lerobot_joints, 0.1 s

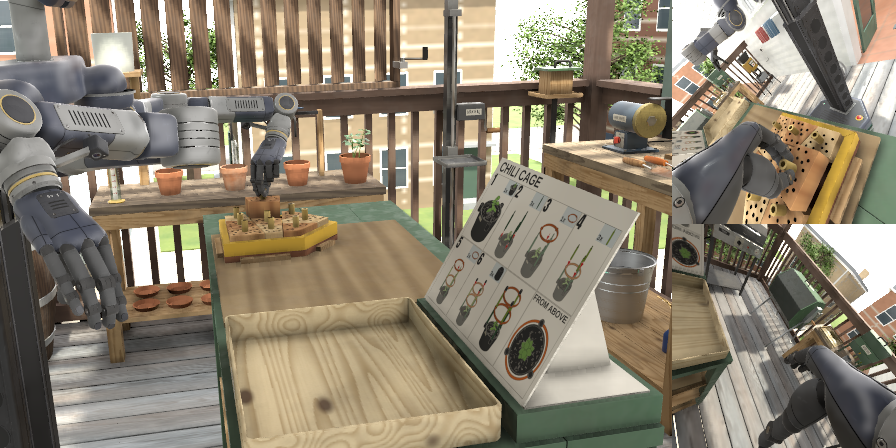R joints 13 97 77 104 -61 -92 -75, 323 -573 249, 3 -3 -100, 78 -63 5, 96, tips 15 -12 123, 21 106 124, 4 106 125, -13 107 122, -28 104 102. L joints 75 88 -91 53 122 -112 -124, 374 482 140, -1 -7 -100, 29 95 -7, 8, tips 15 -35 124, 23 -59 125, 6 -58 125, -10 -43 56, -22 -42 51. Torso joints 585. Base. Camera 656 -1353 559, -5 96 -27, 100 4 -3
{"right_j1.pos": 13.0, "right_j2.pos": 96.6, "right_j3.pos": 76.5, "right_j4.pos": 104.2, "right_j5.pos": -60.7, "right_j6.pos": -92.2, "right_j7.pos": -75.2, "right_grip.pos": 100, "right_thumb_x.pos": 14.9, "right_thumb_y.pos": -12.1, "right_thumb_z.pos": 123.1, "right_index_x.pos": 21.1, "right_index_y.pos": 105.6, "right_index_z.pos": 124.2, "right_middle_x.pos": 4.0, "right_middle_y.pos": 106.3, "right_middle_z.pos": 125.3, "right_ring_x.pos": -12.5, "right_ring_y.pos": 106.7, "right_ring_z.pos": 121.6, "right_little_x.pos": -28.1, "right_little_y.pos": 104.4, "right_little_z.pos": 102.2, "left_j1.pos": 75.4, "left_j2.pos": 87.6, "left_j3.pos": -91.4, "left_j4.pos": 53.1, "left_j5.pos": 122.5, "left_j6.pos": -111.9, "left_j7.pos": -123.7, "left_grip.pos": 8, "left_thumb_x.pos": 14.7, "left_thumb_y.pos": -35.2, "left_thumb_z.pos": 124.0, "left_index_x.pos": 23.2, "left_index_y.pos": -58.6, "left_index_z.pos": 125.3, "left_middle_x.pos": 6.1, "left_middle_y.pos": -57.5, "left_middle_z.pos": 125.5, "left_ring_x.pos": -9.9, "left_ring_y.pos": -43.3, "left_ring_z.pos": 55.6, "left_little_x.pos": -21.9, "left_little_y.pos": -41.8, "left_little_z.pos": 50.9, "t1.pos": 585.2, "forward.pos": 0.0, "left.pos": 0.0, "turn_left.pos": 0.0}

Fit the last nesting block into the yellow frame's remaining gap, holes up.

{"right_j1.pos": 13.1, "right_j2.pos": 96.6, "right_j3.pos": 76.5, "right_j4.pos": 104.2, "right_j5.pos": -60.7, "right_j6.pos": -92.2, "right_j7.pos": -75.2, "right_grip.pos": 100, "right_thumb_x.pos": 14.9, "right_thumb_y.pos": -12.0, "right_thumb_z.pos": 123.1, "right_index_x.pos": 21.1, "right_index_y.pos": 105.6, "right_index_z.pos": 124.2, "right_middle_x.pos": 3.9, "right_middle_y.pos": 106.3, "right_middle_z.pos": 125.3, "right_ring_x.pos": -12.6, "right_ring_y.pos": 106.7, "right_ring_z.pos": 121.6, "right_little_x.pos": -28.2, "right_little_y.pos": 104.3, "right_little_z.pos": 102.2, "left_j1.pos": 75.4, "left_j2.pos": 87.1, "left_j3.pos": -91.4, "left_j4.pos": 53.2, "left_j5.pos": 122.0, "left_j6.pos": -111.6, "left_j7.pos": -123.9, "left_grip.pos": 0, "left_thumb_x.pos": 13.9, "left_thumb_y.pos": -45.2, "left_thumb_z.pos": 120.9, "left_index_x.pos": 22.3, "left_index_y.pos": -53.7, "left_index_z.pos": 123.6, "left_middle_x.pos": 5.8, "left_middle_y.pos": -52.6, "left_middle_z.pos": 123.0, "left_ring_x.pos": -9.9, "left_ring_y.pos": -42.8, "left_ring_z.pos": 55.7, "left_little_x.pos": -21.4, "left_little_y.pos": -41.2, "left_little_z.pos": 51.5, "t1.pos": 585.5, "forward.pos": 0.0, "left.pos": 0.0, "turn_left.pos": 0.0}
